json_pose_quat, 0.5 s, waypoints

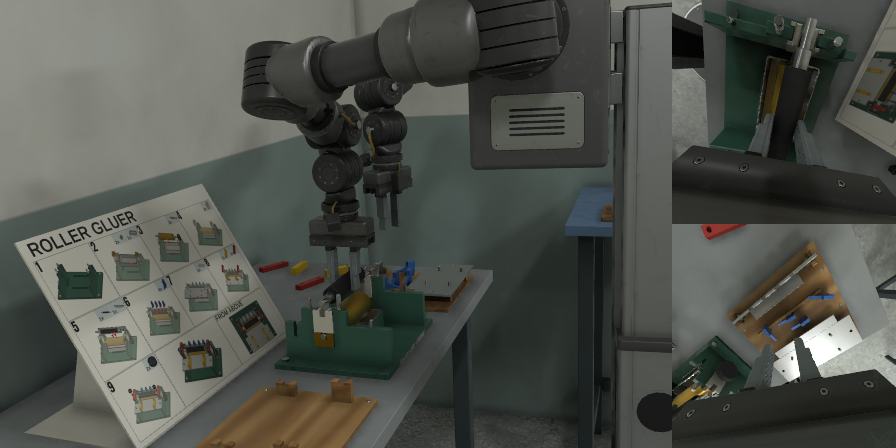R 390 -401 161, 0 0 -100, -47 -88 0, 29. L 404 -89 119, 0 0 -100, 100 -9 0, 29. Base. Camera -8 1212 527, 30 -93 -21, -95 -29 -7
{"right": {"position": [0.390, -0.401, 0.161], "rotation": [0.001, 0.970, -0.244, -0.001], "gripper": 0.029}, "left": {"position": [0.404, -0.089, 0.119], "rotation": [0.001, 0.737, 0.676, 0.002], "gripper": 0.029}, "base": [0.000, 0.000, 0.000]}

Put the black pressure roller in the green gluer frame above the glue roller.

{"right": {"rotation": [-0.003, 0.970, -0.244, 0.004]}, "left": {"position": [0.404, -0.088, 0.107], "rotation": [-0.004, 0.738, 0.674, 0.003], "gripper": 0.019}, "base": [0.000, 0.000, 0.001]}
